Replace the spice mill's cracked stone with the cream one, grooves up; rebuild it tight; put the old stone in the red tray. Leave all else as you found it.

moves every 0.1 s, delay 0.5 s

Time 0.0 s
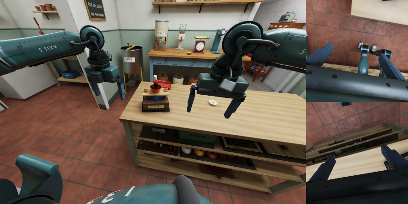C538 R543562313500600500403500526110e604518271 L450564342500600500597500475110e388521300 E514538

hold
R500497500 L500497500
R500491500e500491500 L500491500e500491500
R500482500e500482500 L500482500e500482500
R500475500e500477500 L500476500e500477500
R500474500e499477500 L500475500e500477500
R500477500e500478500 L500477500e500478500
R500479500e500478500 L500478500e500479500
R500482500e501480500 L500481500e500480500
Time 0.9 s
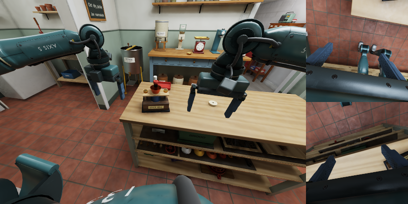C538 R543562313500600500403500526110e604519271 L450564342500600500597500475110e388522300 E514538

R500489500e501485500 L500489500e499484500
hold
hold
hold
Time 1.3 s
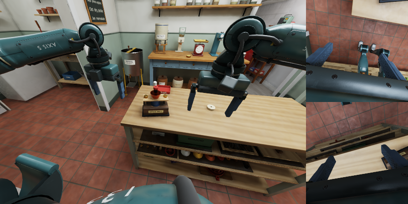C538 R543561313500600500403500526110e604518271 L450563342500600500597500475110e388522300 E514538

hold
hold
B503500504
B510500514
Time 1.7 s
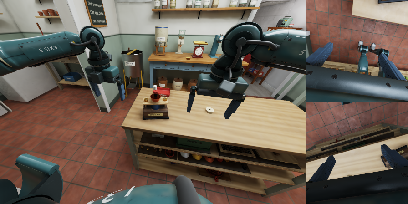C538 R543563313500600500403500526110e604518271 L450565342500600500597500475110e388521300 E514538

B521500530
B532500545
B541500557
B547500565
